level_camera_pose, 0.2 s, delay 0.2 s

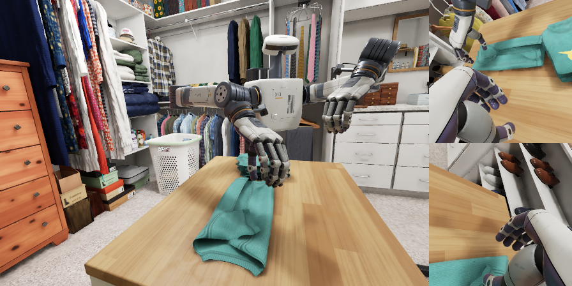R 103 175 399, -7 97 -21, 57 -14 -81, 51, tips 15 14 124, 21 79 125, 4 80 126, -12 80 121, -27 82 109. L 347 98 544, 0 100 0, 95 0 32, 28, tips 15 -26 124, 21 -69 126, 4 -69 125, -12 -68 121, -28 -71 109. Base. Camera 282, -1 22 98, 100 5 0
R526544350493597479557486419051t500500500i500500500m500500500r500500500l500500500 L587524386500600500595500532028t500500500i500500500m500500500r500500500l500500500 B500500500

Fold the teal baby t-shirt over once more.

R525544353492598481548487413040t500505500i500495500m500493500r500495500l499496500 Li500499500
